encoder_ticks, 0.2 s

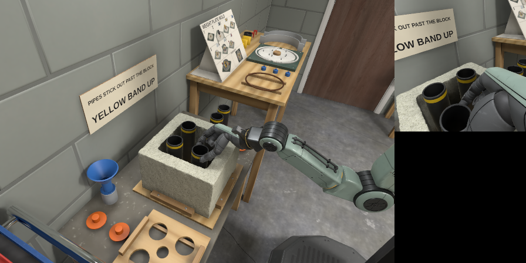R joints -13 3 116 -21 -68 79, 660 95 216, 55 42 -73, 61 -79 1, 34, tips 20 20 149, 20 92 150, 8 54 75, -13 52 67. Torso joints 557. Base. Camera 416 674 800, 33 -71 -62, -89 -46 6
1896,2086,3366,1815,1276,2948,34,20,20,149,20,92,150,8,54,75,-13,52,67,557,0,0,2048

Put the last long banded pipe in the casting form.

1897,2086,3367,1815,1272,2946,19,24,59,138,25,54,139,8,54,75,-13,52,67,557,0,0,2048
